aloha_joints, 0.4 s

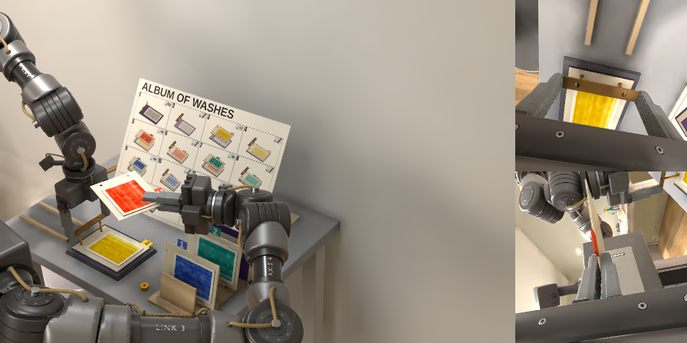R joints 73 42 -61 102 -39 64 -21, 431 -92 211, -56 83 -1, 1 0 -100, 4. L joints 122 18 -109 127 -65 20 117, 407 123 60, 0 0 -100, 99 16 0, 96. Torso joints 529. Camera -325 -1206 1136, 57 61 -54, 72 -69 -2
[2.134, 0.314, -1.901, 2.211, -1.139, 0.343, 2.039, 0.87, 1.278, 0.728, -1.057, 1.779, -0.678, 1.119, -0.363, 0.03, 0.529]

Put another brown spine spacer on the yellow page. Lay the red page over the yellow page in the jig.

[2.129, 0.307, -1.901, 2.205, -1.138, 0.341, 2.039, 0.84, 1.275, 0.727, -1.055, 1.780, -0.676, 1.118, -0.360, 0.00, 0.529]
